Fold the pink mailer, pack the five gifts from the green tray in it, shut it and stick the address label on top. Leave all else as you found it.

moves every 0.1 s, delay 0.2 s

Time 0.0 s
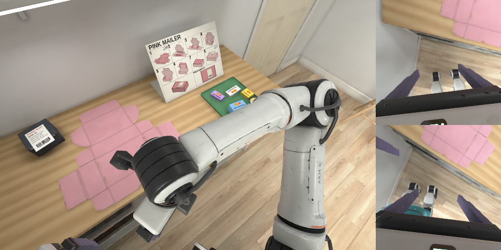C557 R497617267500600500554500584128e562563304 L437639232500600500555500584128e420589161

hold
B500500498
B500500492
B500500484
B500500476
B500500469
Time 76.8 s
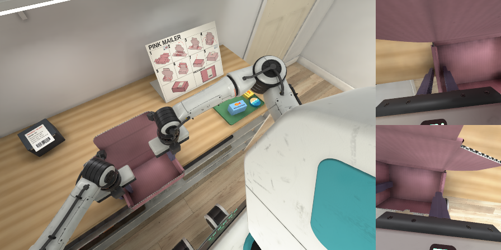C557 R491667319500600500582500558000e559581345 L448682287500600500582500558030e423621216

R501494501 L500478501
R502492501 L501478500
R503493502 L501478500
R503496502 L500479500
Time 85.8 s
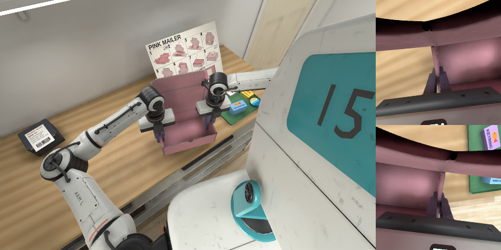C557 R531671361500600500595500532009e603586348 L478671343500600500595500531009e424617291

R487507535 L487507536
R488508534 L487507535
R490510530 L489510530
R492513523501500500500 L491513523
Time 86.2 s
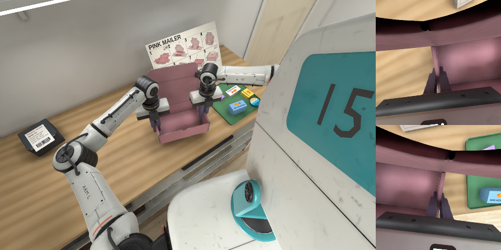C557 R525674376500600499595500531009e594592350 L472674358501600499595499531009e430617297

R495515512 L494515513
R498515504 L498515505
R500509500 L500509501
hold
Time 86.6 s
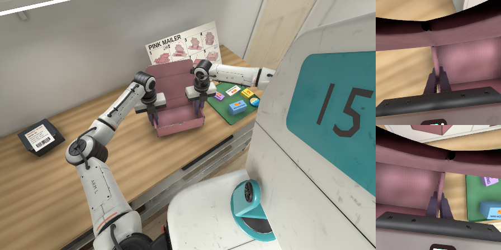C557 R521679386500600500595500531009e586598350 L468680368501600499595499530009e435618301

hold
R500501500500500500540 L500501500500499500540
R500501500500500500540 L500501500500499500540
R500501500500500500540 L500501500500499500540
R500501500500500500540 L500501500500499500540
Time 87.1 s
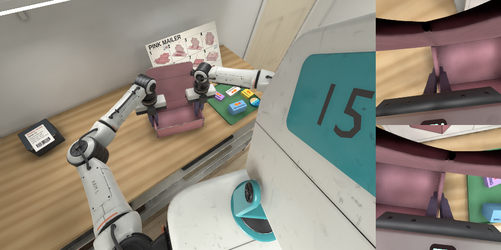C557 R521682386500600500595500531009e586599350 L468682368500600500595500531009e435619301

R500500500500500500522 L500501500500500501531
hold
R500496500 L500497500500500500500
R500478500 L500485500e498490500
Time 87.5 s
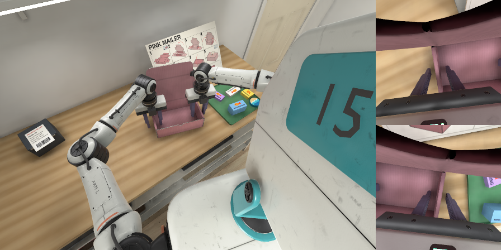C557 R521682386500600500595500531050e586599350 L468682368500600500595500531050e435620301

R500459501e501478497 L500473500
R504451503501500500500e505472495 L500467500
R510455505503500501500 L499467500
R525469512506501502500 L497468499500500499500
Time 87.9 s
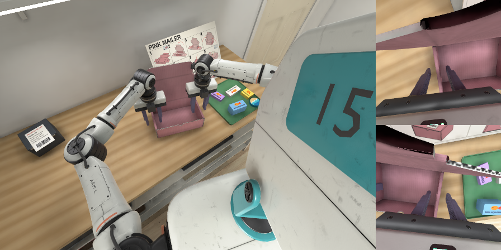C557 R521670386500600501595500531050e587594350 L468674368500600500595500531050e435616301

R539482519509502502500 L494469497501500498500
R545489522511502503500 L486475492501500496500
R544490521512502503500 L480482488502500493500
R544489521512502502500 L476486486502500492500
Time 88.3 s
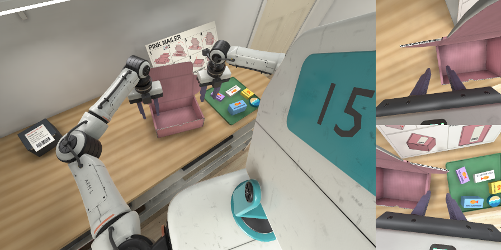C557 R534658393497599512596500529050e599585348 L466660367502600501595498531050e433610301

R545489522512502502500e543495486 L476487486502500492500
R546490522511502503500e542498484 L476487486502500492500
R545489521511502503500e541502482 L476487485502500492500
R545489521512502503500e539505481 L475487485501500493500
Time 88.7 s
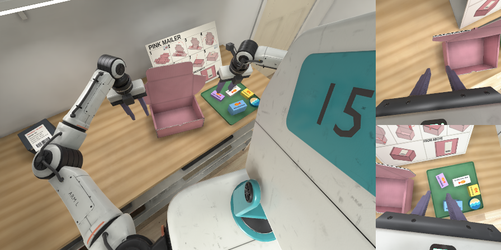C557 R551653401493596528596499527050e620582344 L457654362512599504594487531050e423609291

R542490520511502502500 L477488487501500493500
R526493512506502501500 L487492492
R508498504502501500500 L495498497500500499500
hold
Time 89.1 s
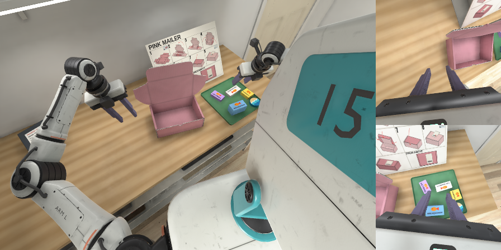C557 R572648412489589545597500524050e637584336 L446648355524597508592474530050e416610281

hold
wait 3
R501500499
hold
hold
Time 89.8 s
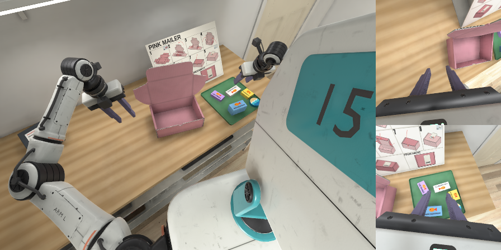C557 R572648412490588546597500523050e639585335 L445648354525597508592474530050e415610280

hold
R515509496496505500528
R530518493492510500500
R536522492490512500500
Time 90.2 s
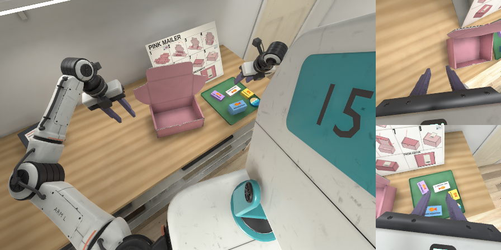C557 R573648412490588546597500523050e639585335 L445648354524597508592474530050e415610280

R536522491490512500500
R535522490490512500500 L500500500
R535522491491512499500
R532524493491511499500
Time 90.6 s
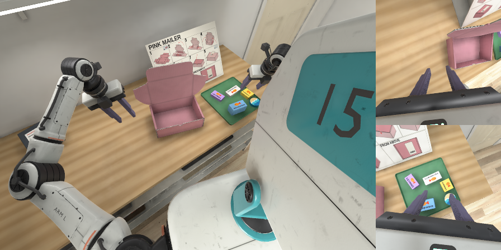C557 R587657409496594535600501507078e643588333 L445648354525597508592474530050e415610280

R527527495492510500500e502506500
R517532500e498507504
R507534506499502499500
R501531507
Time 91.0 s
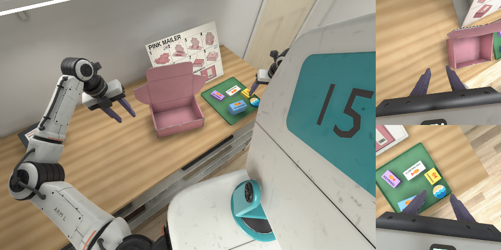C557 R601668406502598522599501490078e646592332 L445648354524597508592474530050e415610280

R500524505
R501513503
R500504501
hold
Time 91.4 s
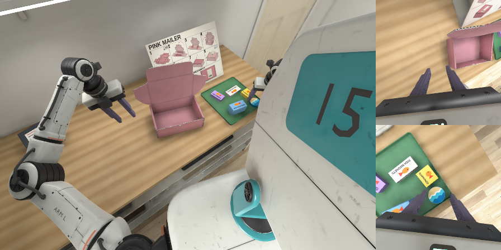C557 R603680408503598520599500488078e643596335 L445648354524597508592474530050e415610280

hold
R500500500500500501460
R500500500500500501460
R500501500500500500460
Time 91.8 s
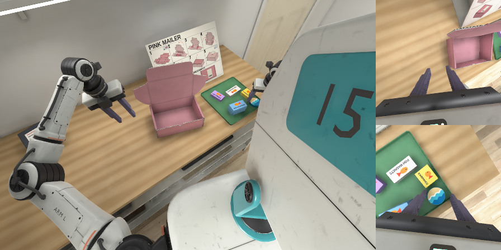C557 R603682409503598521599499488078e643596335 L445648354524597508592474530050e415610280

hold
hold
R499501500500500501460
R499501500500500501490
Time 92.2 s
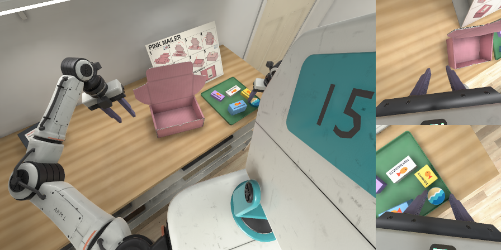C557 R603682408503598521599500488061e643596335 L445648354524597508592474530050e415610280

R499501500500500500490
R499497500500500500490
R499478500
R498458500
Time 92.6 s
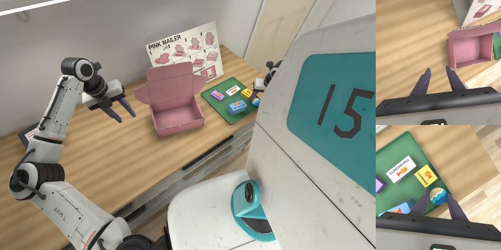C557 R603682408503598521599499488055e643596335 L445648354524597508592474530050e415610280

R488455497500498500500
R476465494500495500500
R462479492500493500500e486486507
R453491490500491500500e481488511
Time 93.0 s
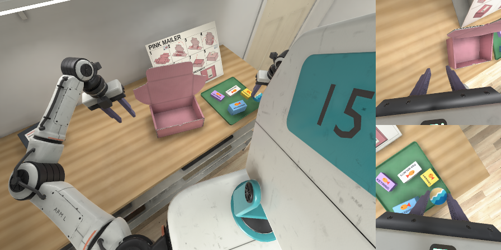C557 R602670408502598521599500488055e644592334 L445648354524597508592474530050e415610280

R449497489499491500500e477493514
R448497489500491500500e476495514
R448497488500491500500e474493513
R448497488500490501500e473493512
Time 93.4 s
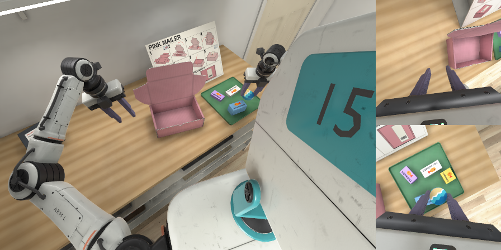C557 R582662403500598521600500501055e636587338 L445648354524597508592474530050e415610280

R449497489500491501500
R449497489500491500500
R449496488500492500500
R449497488500493501500
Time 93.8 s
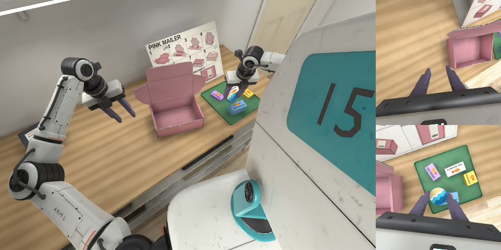C557 R559661397497598521599500515055e624585343 L445648354524597508592474530050e415610280

R449499488500495501500
R449500488e459496505
R448500488500498500500
R449499488
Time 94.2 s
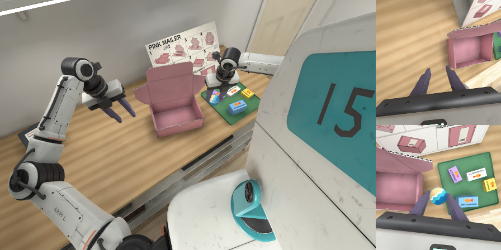C557 R537660392495598520597500525055e608584347 L445648354524597508592474530050e415610280

R449500488501498501500
R450500488501498501500
R449499488
R449500488500499500500
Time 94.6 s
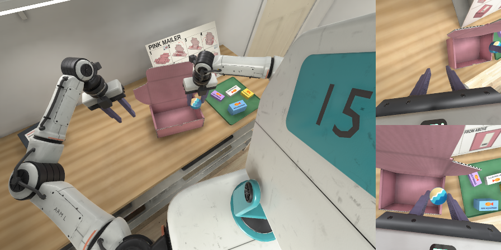C557 R517660386495598520596499527055e588584347 L445648354524597508592474530050e415610280

R449501488500498501500
R452503489501498501500
R464516493
R478531496
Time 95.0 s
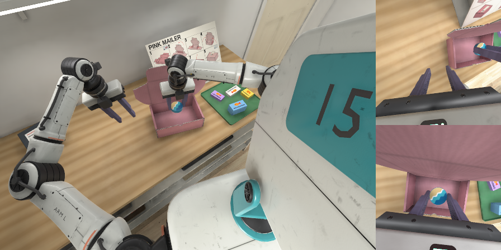C557 R492660380494598519595500530055e566588343 L445648354524597508592474530050e415610280

R491540500
R498541502
R500533501
R500521500
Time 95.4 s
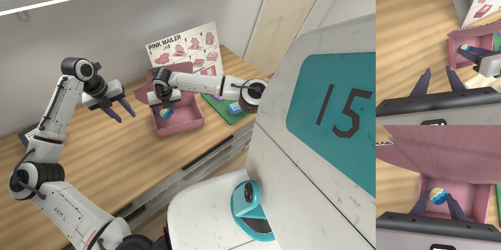C557 R481672377494598520595500530055e555597338 L445648354524597508592474530050e415610280

R500510500
hold
hold
R500500500500499500512
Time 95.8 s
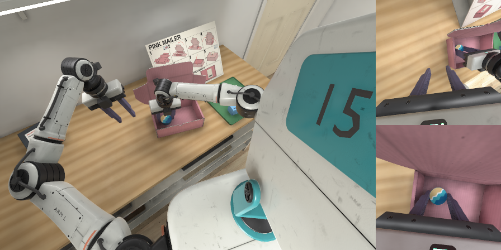C557 R481682377494598520595500531055e555602339 L445648354524597508592474530050e415610280

hold
R500500500500500500500
hold
R500497500
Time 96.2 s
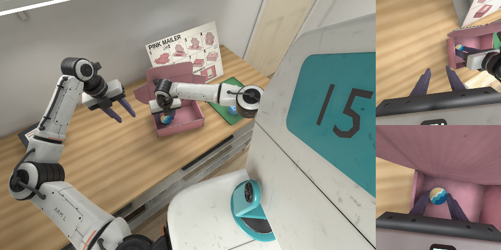C557 R481682377493598520595500531062e555602339 L445648354524597508592474530050e415610280

R501482500
R501465499e503477499
R505454499
R512454499
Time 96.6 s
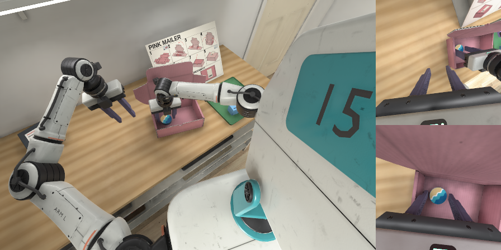C557 R481679377494598520595500531067e555600339 L445648354525597508592474530050e415610280

R529469502
R545486506
R552496508
R553499508
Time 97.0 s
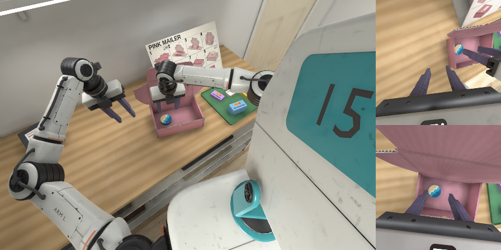C557 R487661377493598521595500531067e563588341 L445648354525597508592474530050e415610280

R554500508
R555500509499499499500
R554500509e548495500
R553499508e547495496
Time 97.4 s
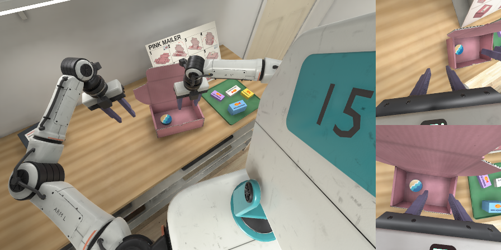C557 R510660382493598521595500531067e587584347 L445648354525597508592474530050e415610280

R553499507499499499500e547499494
R554499507499498499500e548501491
R554499507500497500500e546503489
R553498506500496500500e545504486
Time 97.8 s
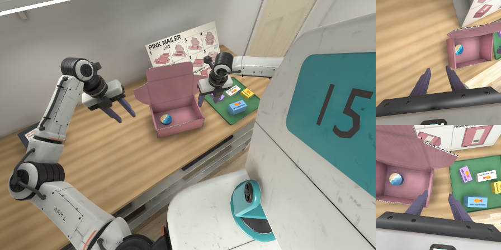C557 R534659386493598520594500533067e608582346 L445648354525597508592474530050e415610280

R553498506499496499500
R553498506499496499500
R553498506500496499500
R549498505500496500500
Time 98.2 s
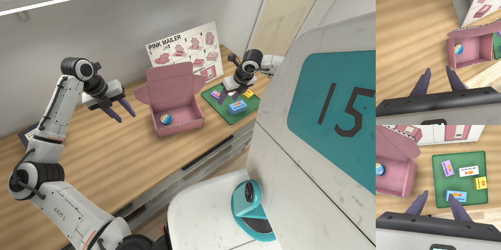C557 R554658389491598520593501538067e629584341 L445648354525597508592474530050e415610280

R530499503
R510500501
hold
hold
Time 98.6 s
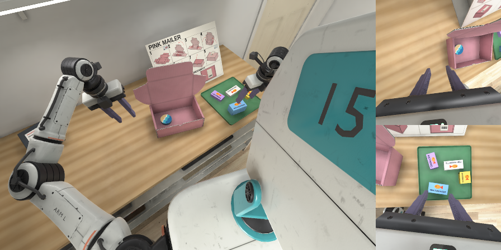C557 R577658392490598519590501543067e643588334 L445648354524597508592474530050e415610280

R499510503500500499538
R498520505
R497524505e495504505
R497524505
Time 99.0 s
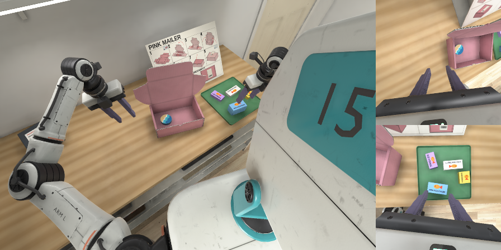C557 R576659392491598519590500543067e642589334 L445648354524597508592474530050e415610280

R498523505
R499524505
R498523505
R498521504
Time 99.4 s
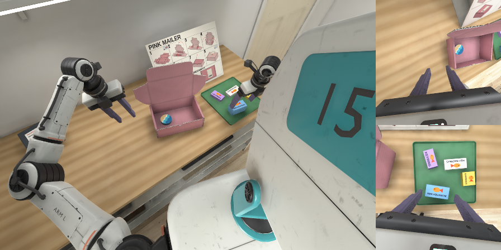C557 R575670394491598518590500543105e640591337 L445648354524597508592474530050e415610280

R499513502
hold
R500500500
hold
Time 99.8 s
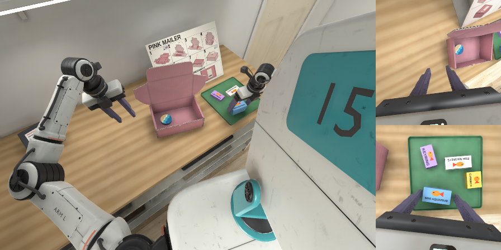C557 R575678396491598518590500543105e638595339 L445648354524597508592474530050e415610280

R500500500500501500460
R500500500500501500460
R500500500500500500460
hold
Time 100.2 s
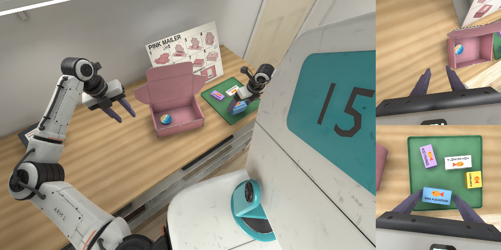C557 R575678396491598519591500542105e638595338 L445648354524597508592474530050e415610280

R500500500500500500460
R500500500500500500490
R500497500500500500490
R498479500500500500490
R494461500
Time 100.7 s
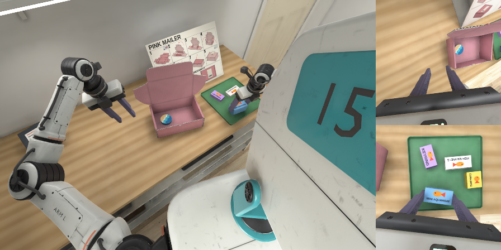C557 R575678396491598519590500543084e638595339 L445648354524597508592474530050e415610280

R480461497500502500500e488481503
R465471495500503500500e477481509
R457479495500503500500e469484513
R454482495500503500500
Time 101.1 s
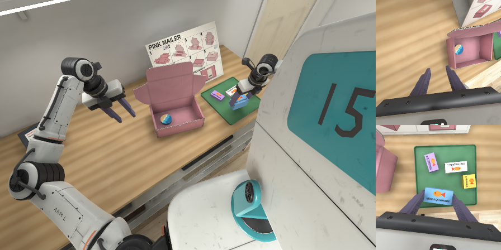C557 R573668396491598519591500542084e636590338 L445648354524597508592474530050e415610280

R453486495500503500500
R452489494500503500500
R451494494
R450497495501502501500
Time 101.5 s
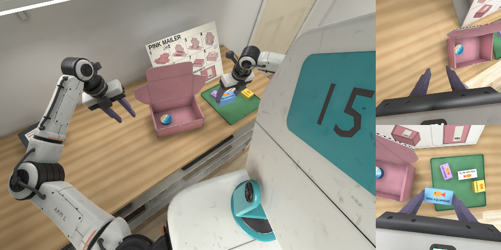C557 R551658393493598519593500537084e621584344 L445648354524597508592474530050e415610280

R451499495e457497506
R451500495500501501500e455498504
R451499495500501501500
R451500495501501500500
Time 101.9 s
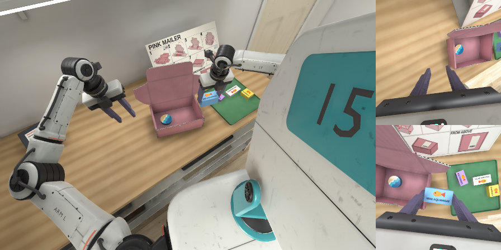C557 R529656390493598519594500534084e603582347 L445648354524597508592474530050e415610280

R451502496501501500500
R454506497
R469519500501501501500
R484532505
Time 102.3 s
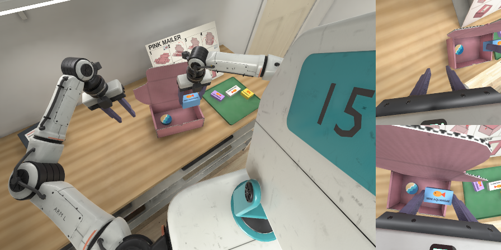C557 R508657387494598519595499532084e581584346 L445648354524597508592474530050e415610280

R494539508
R498539507
R499530504
R499519501
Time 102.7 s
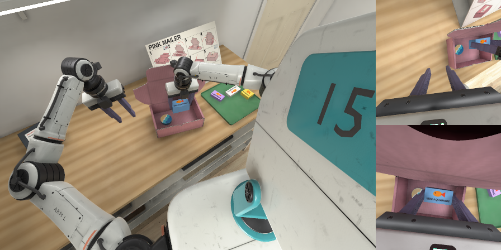C557 R498666388494598520595500531084e571592346 L445648354524597508592474530050e415610280

R500509501
hold
hold
hold
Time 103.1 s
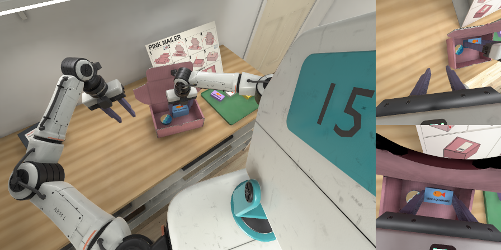C557 R498678389493598520595500531084e570598346 L445648354524597508592474530050e415610280

hold
hold
R500500500500500500512
hold
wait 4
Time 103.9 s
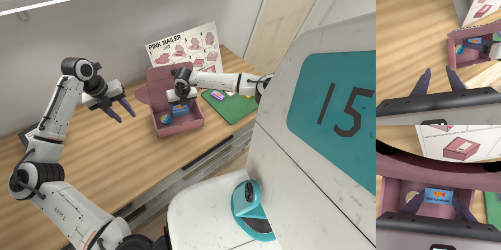C557 R498679389493598520595500531092e570598346 L445648354524597508592474530050e415610280

R501491498
R501476496
R505464492
R512461485e517470499
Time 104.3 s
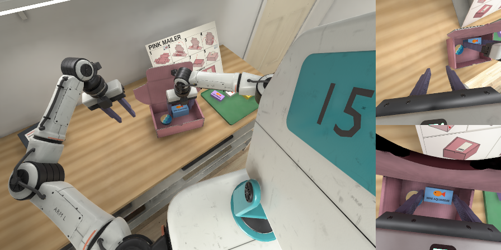C557 R498677389493598520595500532096e570597346 L445648354524597508592474530050e415610280

R524468488499501500500
R538483499499502499500
R547494508499503499500
R549499511499503500500
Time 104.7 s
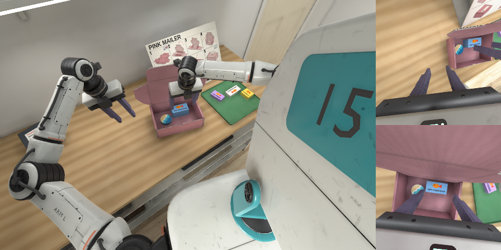C557 R504662384493598521595500531096e579586346 L445648354525597508592474530050e415610280

R549499512500502500500
R550499512500502500500
R549499513499503499500
R548499516499504499500e531499495
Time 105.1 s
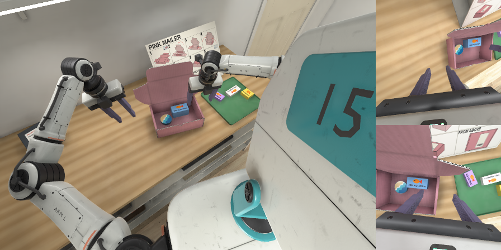C557 R524660389494598521596500527096e598583348 L445648354525597508592474530050e415610280

R543499523500505500500e525500495
R536499532500507500500
R527501536499511499500
R517502535500514499500
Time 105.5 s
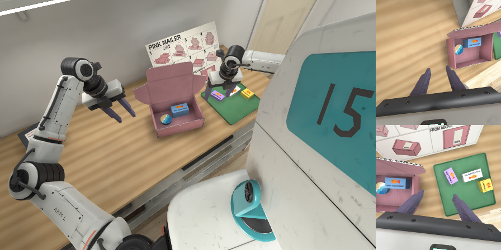C557 R545659397495598521598501522096e613584346 L445648354525597508592474530050e415610280

R508502528501516499500
R502502519501517500500
R498502511501517500500
R496503506501517499500
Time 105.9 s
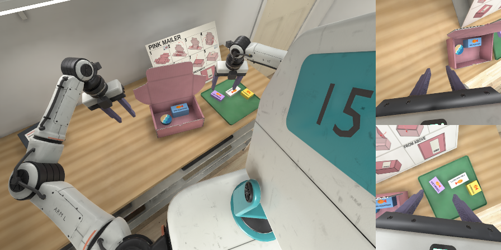C557 R553660412499598520600500502096e609587348 L445648354524597508592474530050e415610280

R495503503500517499500
R494503501500517500500
R494503501501517500500
R494503500500517500500
